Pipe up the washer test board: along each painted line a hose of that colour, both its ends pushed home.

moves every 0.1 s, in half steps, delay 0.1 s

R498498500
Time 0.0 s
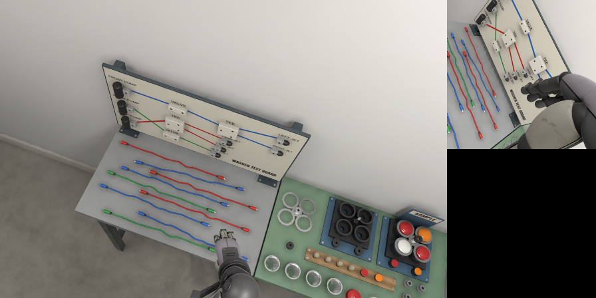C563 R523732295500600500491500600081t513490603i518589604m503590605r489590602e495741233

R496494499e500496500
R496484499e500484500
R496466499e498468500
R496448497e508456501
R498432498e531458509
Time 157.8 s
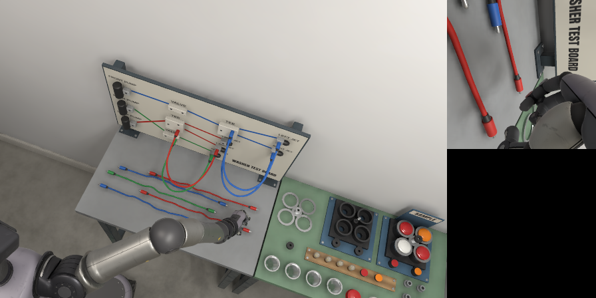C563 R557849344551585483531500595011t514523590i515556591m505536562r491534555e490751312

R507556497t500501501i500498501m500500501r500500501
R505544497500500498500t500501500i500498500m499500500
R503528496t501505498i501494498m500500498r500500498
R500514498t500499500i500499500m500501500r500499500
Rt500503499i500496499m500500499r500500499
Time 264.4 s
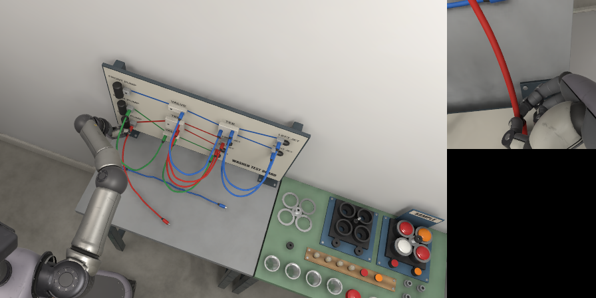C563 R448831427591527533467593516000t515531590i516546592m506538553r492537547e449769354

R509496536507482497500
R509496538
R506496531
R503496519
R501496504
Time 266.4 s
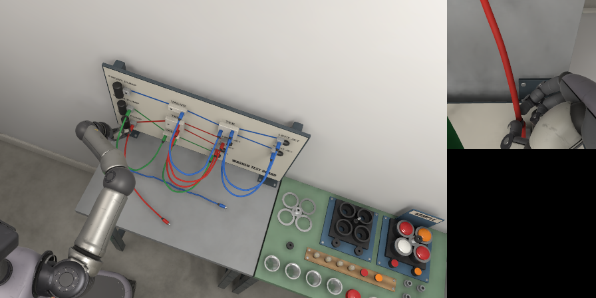C563 R448831427588524541467593516007t514526590i515553591m506536559r492534554e453767352

Rt500499500i500501500m500500504
Rr500500501
hold
hold
R486494496t500496500i500503500
R477490495
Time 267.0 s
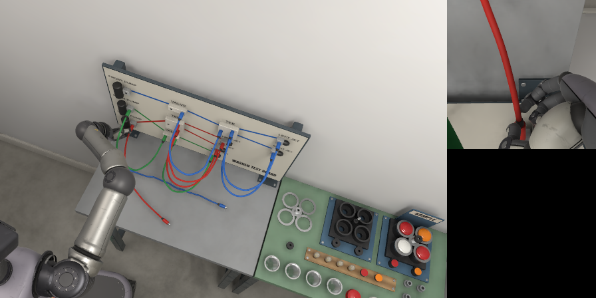C563 R448831427588525541467593516009t514524590i515555591m506536563r492533556e453767352

R468488495
R465488493500502500500
R466490483501506504500
R465494466503514508500
R465502436508528517500e515492494
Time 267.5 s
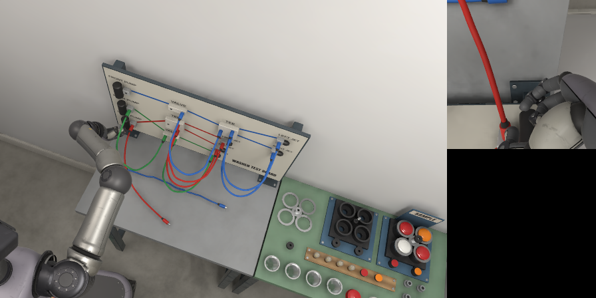C563 R442829425588526539466592517013t514521590i515557591m506536563r492533556e451765353

R469510410513546522500e526494490
R478516390519560525500e537494485
R489520381523568526500e543496482
R504524379525570522500e550502479
R516526381530572519500
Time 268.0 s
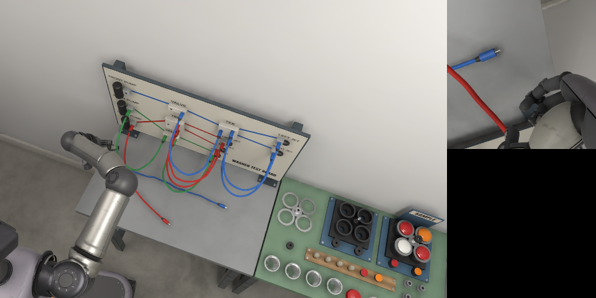C563 R439833405592537510462583540013t514521590i515557591m506536563r492533556e458764350

R529528383534572515500
R541528387536572513500
R555530389539572512500e571512456
R568530393543570510500e583516444
R582530399545568511500e585520434
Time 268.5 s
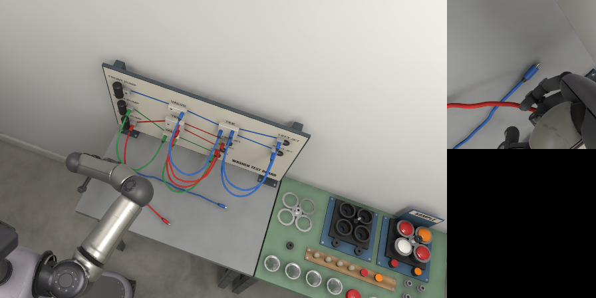C563 R447839382585547477482567572013t514521590i515557591m506536563r492533556e471766343

R593528405547568511500e589522420
R596526413547566513500
R594520423546566515500
R587514432546564517500
R580510439546564517500
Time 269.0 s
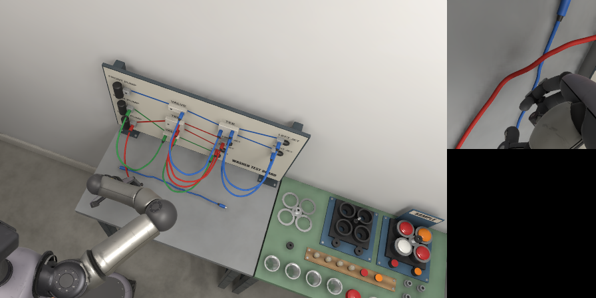C563 R465844365566564461514541590013t514521590i515557591m506536563r492533556e488769325

R573506444546564517500
R566504447548564517500
R562504452548562515500
R555504456549558511500
R544504462545550509500
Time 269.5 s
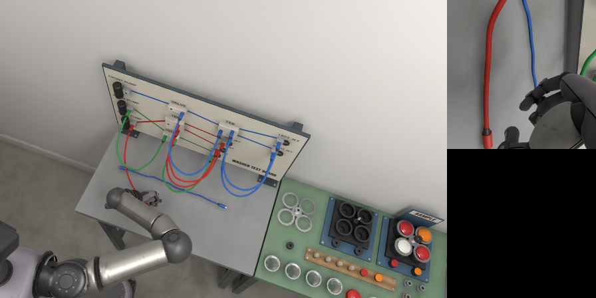C563 R477846356541583462549516586013t514521590i515557591m506536563r492533556e497772305

R535504469540542506500
R524506477530530502500
R514506486522520501500
hold
R501502496
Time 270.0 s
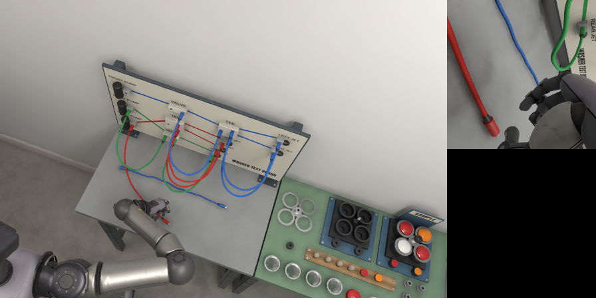C563 R482848351531591472565501576013t514521590i515557591m506536563r492533556e499775294

hold
hold
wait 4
R500500502
R499500504
hold
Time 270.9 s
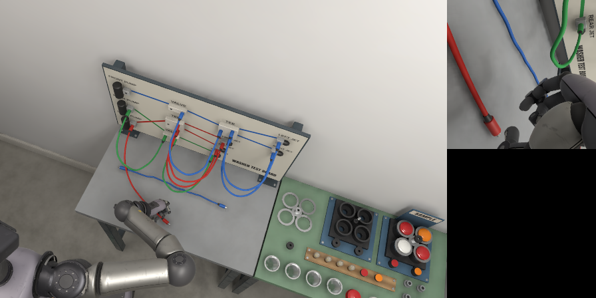C563 R482848351531591473566500576013t514521590i515557591m506536563r492533556e499775294

R498500502
hold
hold
R500516498502496502500t500501500
R503534496503494505500t500503499i500497499m500500499r500500499
R503550494505492505500t500503500i500497500m499500500r500501500
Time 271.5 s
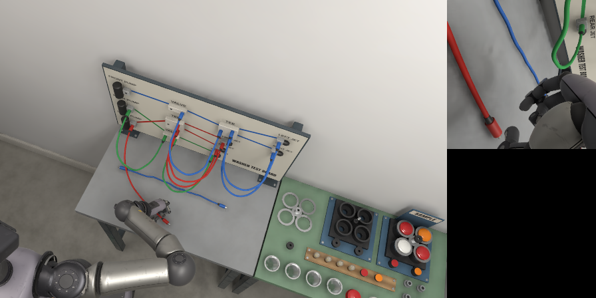C563 R482850352531592474564500576012t514522590i515557591m506536563r492533555e499776294

R503556496505492505500i500498500
R500548498t501506499i501495499m500500498r500500498
R500538500t500499500i500499500m500501500r500499500
Rt500503499i500496499m500500499r500500499
Rt500499501i500501501m500500501r500500501
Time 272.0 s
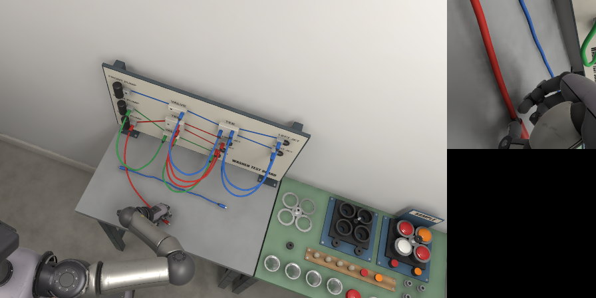C563 R483859351530593477562500579007t515525590i515553591m505537561r492534555e499777295

Rt500502500i500497500
Rt500504498i501495498m500500498r500500498
Rt501508497i502491497
R498500500t501509496i502491496m500500497
Rt501507498m500500497r500500498
